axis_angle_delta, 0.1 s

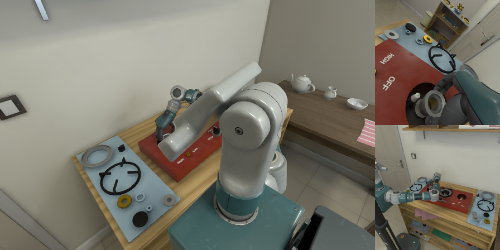R 557 -229 947, 0 1 -100, 8 100 1, 49, tips 15 14 124, 23 78 125, 6 78 125, -10 42 56, -22 42 51. Base. Camera -24 183 1558, 57 -55 -61, -71 -70 -4

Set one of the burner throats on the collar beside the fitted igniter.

position: 0.0 0.1 -0.5; gripper: 3.4; thumb: 0.1 1.5 -0.2; index: -0.1 -0.8 -0.1; middle: 0.0 -0.8 -0.2; ring: 0.0 0.0 0.0; little: 0.1 0.0 0.0
base: 0.0 0.0 0.0
